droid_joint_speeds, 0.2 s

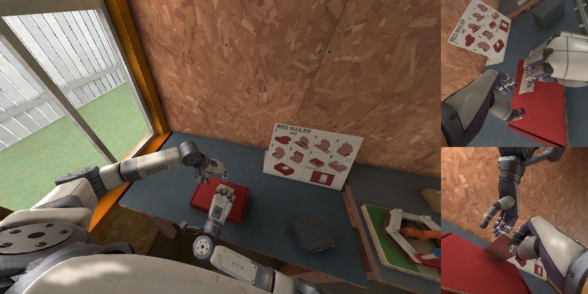R joints 15 1 -84 84 -80 -88 96, 429 95 145, 85 -8 -53, 53 -5 85, 0, tips 15 41 123, 21 52 125, 4 52 125, -12 49 121, -28 50 109. L joints 38 49 -58 111 61 -59 -7, 469 148 147, -4 8 -100, -53 84 9, 52, tips 15 -13 124, 21 -80 126, 4 -80 125, -13 -81 122, -27 -83 109. Torso joints 836. Camera 127 23 749, 67 20 -72, 28 -96 0

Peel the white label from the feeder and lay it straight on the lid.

[-0.10, -0.03, -0.06, -0.18, -0.09, -0.05, 0.17, 1.00, 0.000, 0.000, 0.000, 0.000, 0.000, 0.000, 0.000, 0.000, 0.000, 0.000, 0.000, 0.000, 0.000, 0.000, 0.000, -0.14, -0.18, -0.10, -0.05, -0.30, 0.08, 0.14, 0.45, 0.000, 0.000, 0.000, 0.000, 0.000, 0.000, 0.000, 0.000, 0.000, 0.000, 0.000, 0.000, 0.000, 0.000, 0.000, 0.000]
